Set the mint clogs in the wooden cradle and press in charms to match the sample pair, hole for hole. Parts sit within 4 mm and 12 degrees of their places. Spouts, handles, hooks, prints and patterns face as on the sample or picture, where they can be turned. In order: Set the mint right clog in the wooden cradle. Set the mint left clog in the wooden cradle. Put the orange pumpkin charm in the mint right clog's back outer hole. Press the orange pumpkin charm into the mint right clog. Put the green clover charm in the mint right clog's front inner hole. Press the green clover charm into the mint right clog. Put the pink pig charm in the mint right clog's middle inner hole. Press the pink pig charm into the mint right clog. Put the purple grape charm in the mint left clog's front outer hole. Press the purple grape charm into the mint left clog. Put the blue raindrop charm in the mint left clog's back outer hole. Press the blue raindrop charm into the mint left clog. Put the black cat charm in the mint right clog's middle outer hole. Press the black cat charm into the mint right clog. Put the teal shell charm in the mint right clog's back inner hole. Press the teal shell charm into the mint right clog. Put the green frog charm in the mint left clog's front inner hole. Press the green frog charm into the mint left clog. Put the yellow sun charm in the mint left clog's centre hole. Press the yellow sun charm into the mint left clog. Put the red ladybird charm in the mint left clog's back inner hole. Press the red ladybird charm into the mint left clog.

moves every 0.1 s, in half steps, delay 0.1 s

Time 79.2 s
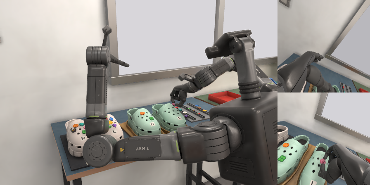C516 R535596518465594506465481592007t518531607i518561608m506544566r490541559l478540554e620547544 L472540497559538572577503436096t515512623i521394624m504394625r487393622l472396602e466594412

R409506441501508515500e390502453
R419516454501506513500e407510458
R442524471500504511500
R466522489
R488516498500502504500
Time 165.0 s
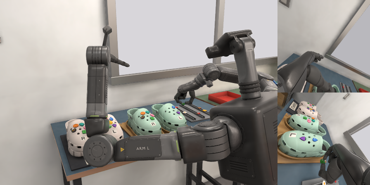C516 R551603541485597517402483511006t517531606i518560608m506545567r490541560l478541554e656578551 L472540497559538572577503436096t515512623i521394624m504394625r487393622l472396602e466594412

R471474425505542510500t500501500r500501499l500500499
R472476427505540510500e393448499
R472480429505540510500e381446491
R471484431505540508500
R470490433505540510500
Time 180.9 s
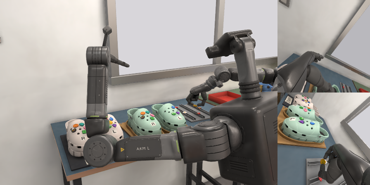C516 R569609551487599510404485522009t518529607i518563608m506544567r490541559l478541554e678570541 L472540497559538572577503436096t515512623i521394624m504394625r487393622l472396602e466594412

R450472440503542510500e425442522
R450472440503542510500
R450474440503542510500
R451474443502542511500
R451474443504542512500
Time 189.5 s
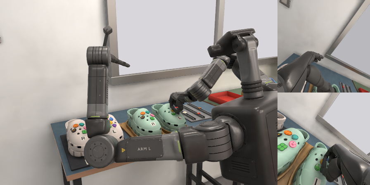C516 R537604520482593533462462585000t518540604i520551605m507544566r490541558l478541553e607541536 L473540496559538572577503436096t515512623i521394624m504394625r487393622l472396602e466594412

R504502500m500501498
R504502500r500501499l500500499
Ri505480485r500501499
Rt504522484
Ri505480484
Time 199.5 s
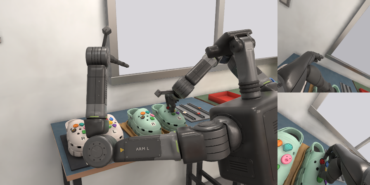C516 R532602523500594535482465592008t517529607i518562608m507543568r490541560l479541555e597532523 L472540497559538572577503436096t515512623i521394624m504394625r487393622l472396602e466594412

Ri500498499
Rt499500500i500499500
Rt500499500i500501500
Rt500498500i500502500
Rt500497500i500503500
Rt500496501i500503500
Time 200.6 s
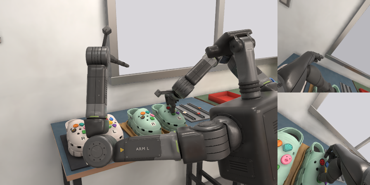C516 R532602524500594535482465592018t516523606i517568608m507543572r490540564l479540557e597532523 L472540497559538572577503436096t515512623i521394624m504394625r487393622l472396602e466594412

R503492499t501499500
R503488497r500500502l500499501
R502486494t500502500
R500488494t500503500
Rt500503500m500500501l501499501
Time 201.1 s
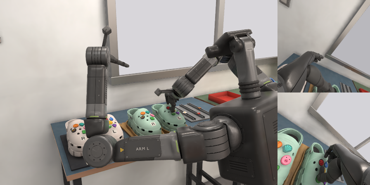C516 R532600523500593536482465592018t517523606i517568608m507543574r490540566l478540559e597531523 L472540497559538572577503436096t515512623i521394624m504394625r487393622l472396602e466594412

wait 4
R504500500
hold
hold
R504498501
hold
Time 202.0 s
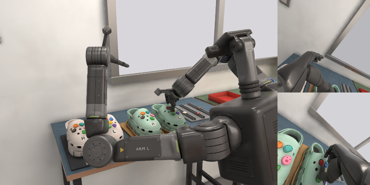C516 R532600523500593536482465592016t517525606i517568608m507543574r490540566l479539560e597531522 L472540497559538572577503436096t515512623i521394624m504394625r487393622l472396602e466594412

hold
Rt500502500i500497500
Rt500504500i501495500
Ri501495500
Rt501503500i501494500
Rt500503500i500495500
Ri500495500
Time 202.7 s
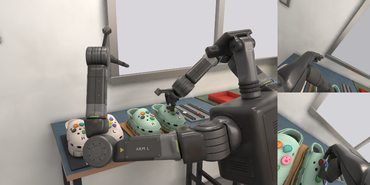C516 R532600523500593536482465592008t518529606i518561608m507543574r490540566l479539560e597531522 L472540497559538572577503436096t515512623i521394624m504394625r487393622l472396602e466594412

Rt500503500i501494500
Rt500503500i501494500
Rt500504500i501494500
Rt500504500i500496499
Rt500504500i500497499
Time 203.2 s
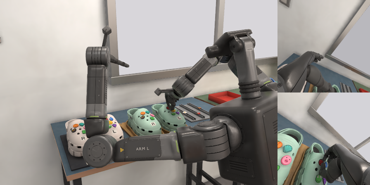C516 R532600523500593536482465592000t517534607i519553608m507543574r490540566l479539560e597531522 L472540497559538572577503436096t515512623i521394624m504394625r487393622l472396602e466594412

Rt500503500
R502500501t500503500
Rt500505500
hold
R503500499t500502498i500498499
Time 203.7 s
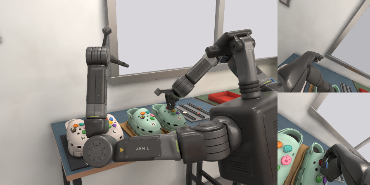C516 R532600523500593536482465592000t517539607i519552608m507543574r490540566l479539560e597531523 L472540497559538572577503436096t515512623i521394624m504394625r487393622l472396602e466594412

Rt501502498i501497498m500500497r500500498l500501498
Rr500500497l500500498
R502500501m500500497l500500497
Rt500502499m500500497r500500497l500500498
R504500501l500501498
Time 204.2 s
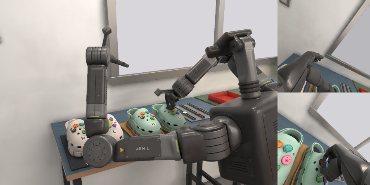C516 R532600523500593536482465592000t518540606i520551607m507543571r491540563l479539557e597532523 L472540497559538572577503436096t515512623i521394624m504394625r487393622l472396602e466594412

R504500501m500500498r499501498
hold
R502502501
R502502501r500501499
R502504501
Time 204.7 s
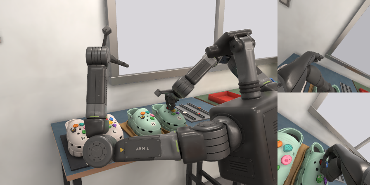C516 R532601523500593535482465592000t518540606i520551607m507543569r490541561l479540555e597532523 L472540497559538572577503436096t515512623i521394624m504394625r487393622l472396602e466594412

R504504501501502503500t501506497i501494497
R504504501500512506500t502515491i502486491
R503506503499520508500t504522484i504480484m500501498r500500498l500501498
R502514505500518506500t504522484i504480484m500500497r500501497
R503524510m500500497l500501498
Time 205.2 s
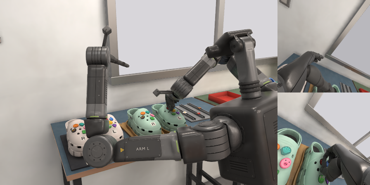C516 R532602523499593536490464593000t517541606i520550607m507544567r490541560l478541554e596533523 L472540497559538572577503436096t515512623i521394624m504394625r487393622l472396602e466594412

R504532512m500500497r500501498l500501498
R502540516r500501498
R502540516m500501498l500500498
R503538514
R503520508
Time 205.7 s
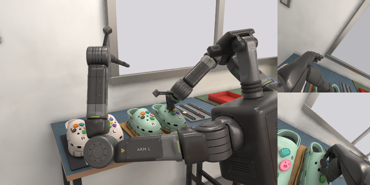C516 R532602524497593538493462592000t517541605i520550606m507545563r490543556l478542551e594534523 L472540496559538572577503436096t515512623i521394624m504394625r487393622l472396602e466594412

R503504503i504480485e498496493
R504502501
R504502501
hold
hold
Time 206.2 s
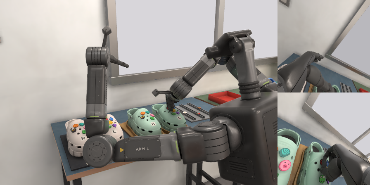C516 R532602524499593536493464593000t517541605i520550607m507545563r490543556l478541551e595533522 L472540498559538572577503436096t515512623i521394624m504394625r487393622l472396602e466594412

hold
R503488497t504519488i504484488l500500501
R505470491t501502502i500501501m500499504r500498504l501499503
R514442486500494500500t498479510i496525509m500500506r500496505l501498507
R528428487500484500500t497472509i495534508m499499509r500499505l501499504
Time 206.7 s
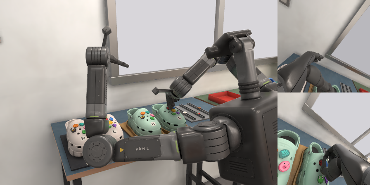C516 R532599523499593536492464593000t517540607i519552609m507544565r490542559l478541553e595532522 L472540498559538572577503436096t515512623i521394624m504394625r487393622l472396602e466594412

R546430498500472500500t498474506i496528506m499499507r500500503
R560444512500462500500t499485501m500500505r500500502l500500502e610476536
R564456523500458500500r500500502e627486543
R565458525500456500500i500501500r500500502e634504548
R564460523500456500500r500500502l500500501e631536559
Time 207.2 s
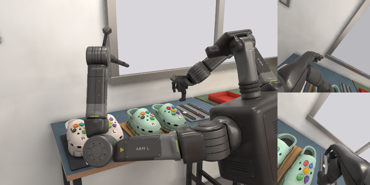C516 R543585524490593535468464588039t514510616i515584617m506544574r490540564l478540558e616526527 L472540497559538572577503436096t515512623i521394624m504394625r487393622l472396602e466594412

R562462522500458500500t501500500r500500502l500500501e630554559
R558466522500462500500e617566552
R550468519500468500500e601564539
R539476515500476500500l501499501e573554526
R527484508500482500500
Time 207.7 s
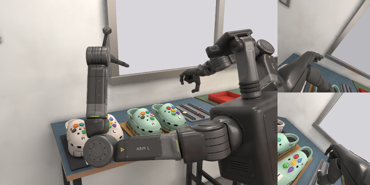C516 R556577529479593530443464574040t515509616i515584617m506544574r490540566l478540559e645537539 L472540497559538572577503436096t515512623i521394624m504394625r487393622l472396602e466594412

R516492504
R506496500
hold
hold
hold
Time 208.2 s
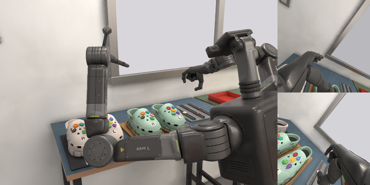C516 R558575530478593528438464570040t515509616i515584617m506544574r490540566l479539560e653542540 L472540497559538572577503436096t515512623i521394624m504394625r487393622l472396602e466594412

hold
hold
hold
hold
hold
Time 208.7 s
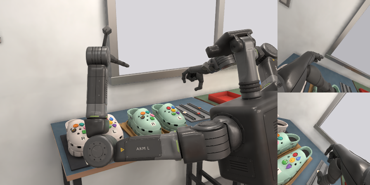C516 R558575530478593528439464570040t515509616i515584617m506544574r490540566l479539560e652542540 L472540497559538572577503436096t515512623i521394624m504394625r487393622l472396602e466594412

hold
hold
hold
hold
hold
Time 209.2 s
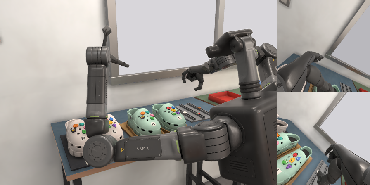C516 R558575530478593528439464570040t515509616i515584617m506544574r490540566l479539560e652542540 L472540497559538572577503436096t515512623i521394624m504394625r487393622l472396602e466594412

done
